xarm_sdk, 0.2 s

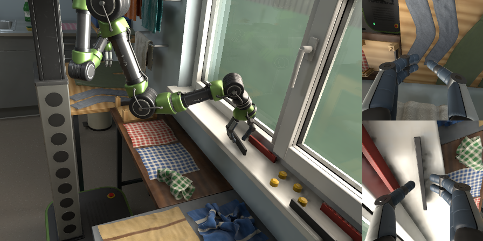R 538 -477 233, -1 0 -100, -97 23 1, 30, tips 0 -24 145, 12 22 147, -12 23 146. L 217 469 243, 0 0 -100, 0 100 0, 16, tips 0 18 146, 12 -15 146, -12 -15 146. Base. Camera -142 -1237 822, 42 77 -48, 90 -42 10
right.set_servo_cartesian([537.9, -477.0, 233.4, 179.6, 0.0, -103.4])
right.set_gripper_position(199)
right.move_thumb(0.0, -24.1, 145.4)
right.move_index(11.5, 22.5, 146.8)
right.move_middle(-11.5, 22.6, 146.4)
left.set_servo_cartesian([217.1, 468.8, 243.1, 180.0, 0.0, 179.9])
left.set_gripper_position(107)
left.move_thumb(0.0, 17.5, 145.7)
left.move_index(11.5, -15.4, 146.5)
left.move_middle(-11.5, -15.4, 146.5)
base.move(0.0, 0.0, 0.0)

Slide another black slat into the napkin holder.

right.set_servo_cartesian([537.6, -477.1, 225.5, 179.6, 0.0, -103.4])
right.set_gripper_position(201)
right.move_thumb(0.0, -24.4, 145.4)
right.move_index(11.5, 22.8, 146.9)
right.move_middle(-11.5, 22.6, 146.9)
left.set_servo_cartesian([217.2, 468.7, 243.1, 180.0, 0.0, 179.9])
left.set_gripper_position(106)
left.move_thumb(0.0, 17.0, 145.0)
left.move_index(11.5, -15.6, 146.5)
left.move_middle(-11.5, -15.6, 146.5)
base.move(-0.1, 0.0, 0.0)
